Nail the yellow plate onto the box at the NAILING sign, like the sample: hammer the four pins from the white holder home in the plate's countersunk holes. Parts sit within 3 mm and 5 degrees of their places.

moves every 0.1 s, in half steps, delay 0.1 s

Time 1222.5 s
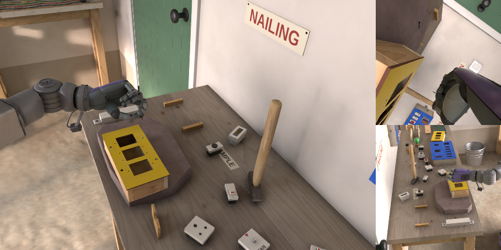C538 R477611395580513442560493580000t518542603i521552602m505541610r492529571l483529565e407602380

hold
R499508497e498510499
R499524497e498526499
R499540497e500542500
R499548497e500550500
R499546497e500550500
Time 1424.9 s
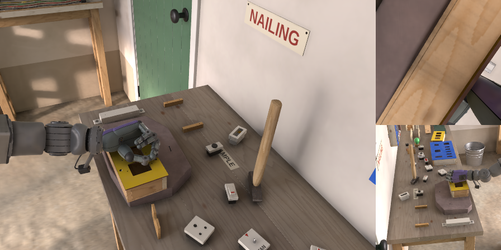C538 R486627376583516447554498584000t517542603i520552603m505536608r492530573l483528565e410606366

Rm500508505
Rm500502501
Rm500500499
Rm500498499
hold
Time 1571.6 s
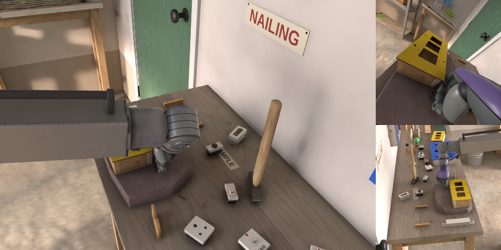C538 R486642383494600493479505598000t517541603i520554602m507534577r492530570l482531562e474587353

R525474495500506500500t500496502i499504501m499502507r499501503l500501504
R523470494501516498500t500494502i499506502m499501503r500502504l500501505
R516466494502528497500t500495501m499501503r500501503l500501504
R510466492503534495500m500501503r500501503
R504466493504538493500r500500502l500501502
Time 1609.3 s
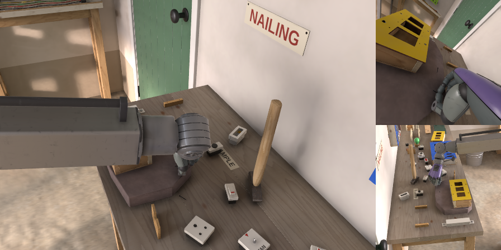C538 R500644383500600497501503600000t518542601i520555601m506535583r492530575l483531567e480589351

Rt499495503i499504503m500501503l499502504
R498502499
R498504499i499503503m500501502
Rt500497502i499503503l500500501
R498504499i499504503m500501501
Rt500497503i499504504
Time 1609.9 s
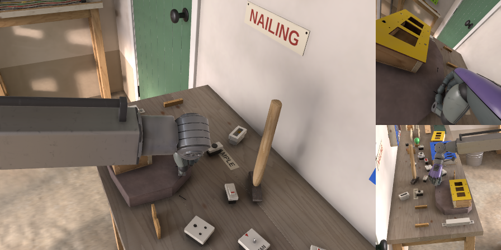C538 R500644383500600497501503600000t517539603i519556602m506536587r492532578l482533570e480589351

Rt500497503i499505504l500500501
hold
R498504499t500496503i498506504
hold
Ri498507504
Rt500499502i499501502
Rt500503501i500497500
hold
R498504499t500504500i500497499
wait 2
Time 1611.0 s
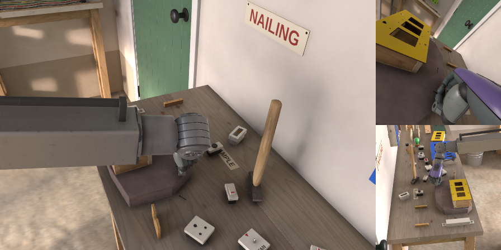C538 R500644383500600497501503600000t517541603i520554603m506536587r492532578l482532570e480589351

R500504500
Rt500502501
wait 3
Rt501499499i501498499m500500499r500499499l501500500
Rt501502498i501496498m500499496r500499496l501499497
Rt501504497i501494497m500498496l502499496
R498504499m500498496r500499496
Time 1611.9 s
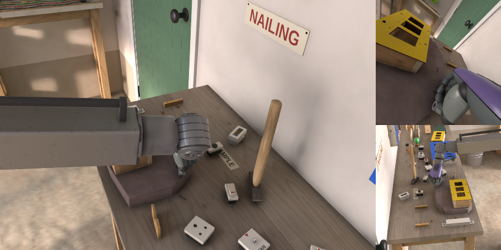C538 R500644383500600497501503600000t517542602i520553602m506536584r492531576l482532569e480589351

Rt501505498m500498496r500499496l502500496
Rm500498496r500499496l501499496
Rm500499496r500499496l501499496
Rm500499496r500499496l501499496
R498504499m500499496r500499496l501500496
Rm500499496r500499496
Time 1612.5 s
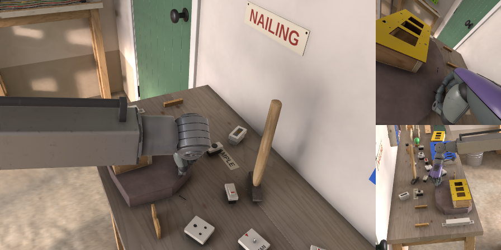C538 R500644383500600497501503600000t517542602i520552602m507533578r492529571l483530562e480589351

Rm500499496r500499496l500500498
Rm500499496r500500496l500500498
Rm500500497r500500496
Rm500500497l500501499
Rm500501498r500500497
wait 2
R498498499
hold
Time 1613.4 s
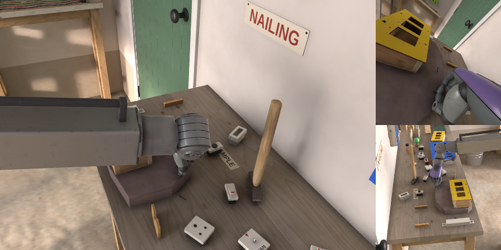C538 R500644383500600497501503600000t517542602i520552602m507533570r492528564l483531556e480589351

R498496499i501495497
R498492499t501504499i501497498
R498490499t501503499m500500503r499501501l501500503
R498490499m500500504l501500504
R498492499t500504498i500496498m500500503l501500503
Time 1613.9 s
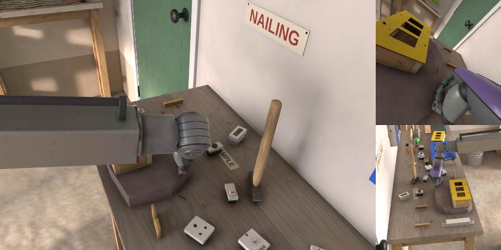C538 R500643383500600497501503600000t517542603i520552602m507533571r492529564l483531557e479588351

Rt500505497i500496497m500500501r500500499
Rt501506497i501495497m500500498r500500497l501500500
Rm500500497l501500499
hold
Rt501505497
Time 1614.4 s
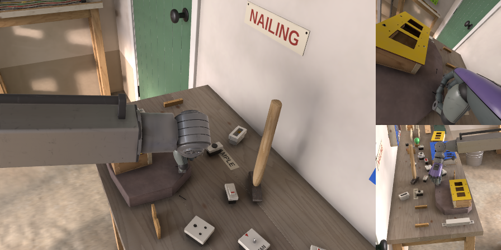C538 R500642383500600497501503600000t517542603i522552602m507533572r492529565l483531558e479588351

Rt501501500i498499500m500500498l500500499
Rt501500500i497500500m500500502r499500500l501500502
Ri498500499m500500505r499500502l501500504
Rt500501499m500501506r499500504l501500506
Rm500501505r500501503
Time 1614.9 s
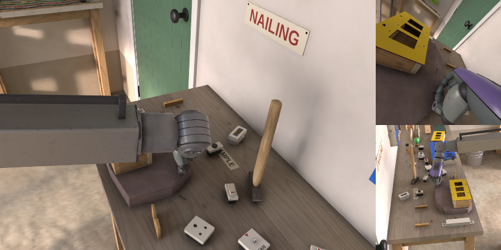C538 R500642383500600497501503600000t518541604i520553603m507532572r492529565l483531558e479588351

R499496497501502498500t500501499i500499499m500501504r500501502l500500502
R499490497t500498500i500503500m500501506r500501503l500501505
R499486494t500495502i499506502m499502508r500500505l500501505
R498484492t500494502i499507502m499503508r500500506
R498486492t500496501r499500505
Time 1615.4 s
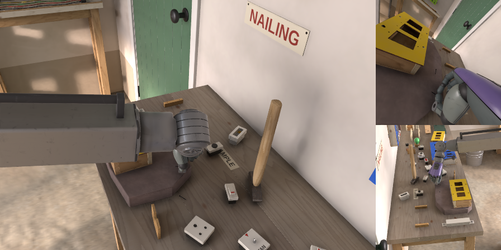C538 R500641383500600498502502600000t517540604i520556603m507534581r492530572l482531564e479587350

Rr499501503l500501502
R499496497t500500499l500501505
Rr500501501
Rl500500502
Rl500500501
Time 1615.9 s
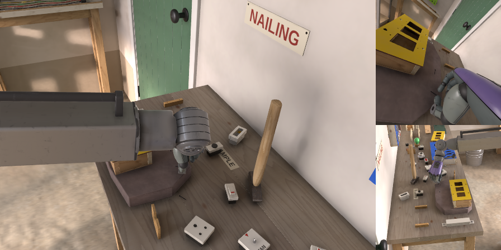C538 R500639382500600498502502600000t517536604i519561604m506537586r491531579l482532570e479585349

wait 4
R501504503498498503500
R500508507495496508500
R501512510491494511500
R499512509492496509500
R498506506494498506500
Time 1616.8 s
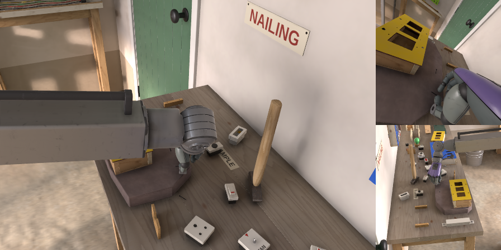C538 R501641383495600493499507600000t517536604i519561604m506537586r491531579l482532570e482586352

hold
hold
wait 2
R498502499
R498504499
R498506499
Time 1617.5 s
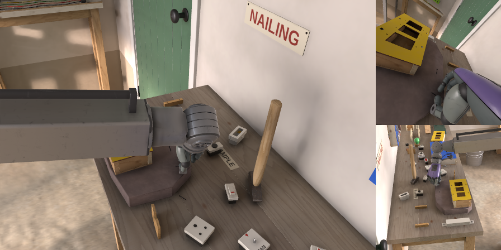C538 R500642384494599491498509600000t517536604i519561604m506537586r491531579l482532570e483587354

R498504499
Ri499500500
R499502497
Ri499500501
hold
Ri499501502
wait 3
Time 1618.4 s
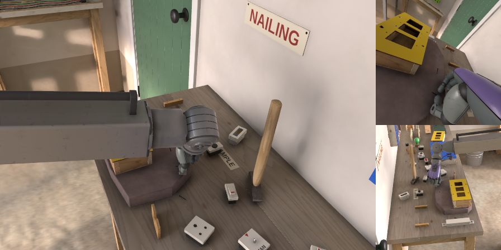C538 R500643384494599492498508600000t517536604i519560604m506536586r491531579l482532570e484588354

hold
Ri499502502
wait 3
Rt500501500i500500501
R499504497t500503499i500497499m500499499r500500498
Rt501507497i501494497m501498496r500499496l501500497
R499504497t501509495i501491496l501499496
R499502497i501494497m500498496r500499496
Rt499497502i499504503m500501503r500501502l499501502
R498502499m500501503l499500502
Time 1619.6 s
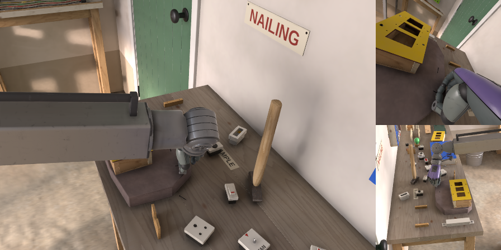C538 R500644384494599491498509600000t518542601i520554601m507534582r491530575l483531566e484589354

Rt500496503l500501502
R498504499m500501502l500501503
Rt500496503i499505504
Ri499506504
Rl500500501
R498506499t500496503i498507504
Rt500495504i498507505
Ri498508505
Ri498509505
hold
